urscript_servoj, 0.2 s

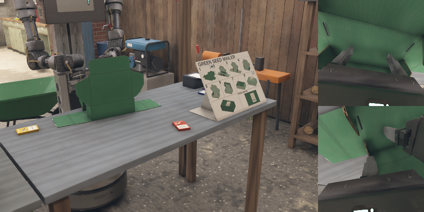R joints 12 1 -18 90 -9 -77 33, 546 -130 85, 39 9 -92, 7 99 13, 0. L joints 22 -7 -41 67 -1 -76 38, 518 -7 30, 25 -1 -97, 8 100 1, 98. Torso joints 927. Base. Camera 1937 -593 574, -79 50 -34, 54 84 -2
servoj([0.2015, 0.0102, -0.3108, 1.5736, -0.1571, -1.3485, 0.5765]) # right
rq_move(255) # right
servoj([0.3801, -0.1217, -0.7214, 1.1646, -0.0151, -1.3299, 0.6605]) # left
rq_move(28) # left
set_torso([0.927])
set_base([0.000, 0.000, 0.0000])

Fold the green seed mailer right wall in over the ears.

servoj([0.2059, 0.0127, -0.3154, 1.5462, -0.1529, -1.3297, 0.5776]) # right
rq_move(254) # right
servoj([0.3574, -0.0477, -0.7682, 1.3752, -0.0576, -1.4353, 0.6055]) # left
set_base([0.000, 0.000, 0.0005])
